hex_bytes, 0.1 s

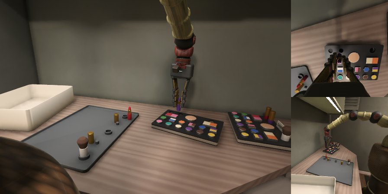R 162 268 750, -1 100 -1, 88 0 -47, 18. Base. Camera 350, 1 31 95, 100 -2 0

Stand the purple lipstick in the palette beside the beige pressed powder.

81B81A829800800800EBE800800800
